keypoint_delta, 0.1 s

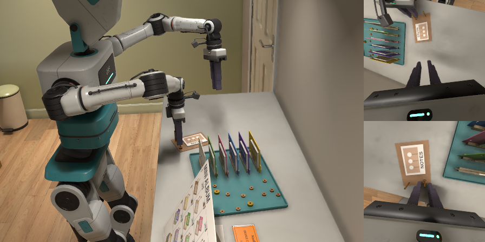R -63 895 1442, 0 100 0, 15 0 -99, 24. L 112 725 1595, 4 97 -22, -40 22 89, 22. Base. Camera 1761, -3 49 87, 100 6 0

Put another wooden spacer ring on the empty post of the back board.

R500454499500500500499500500 L500500500 B500500500
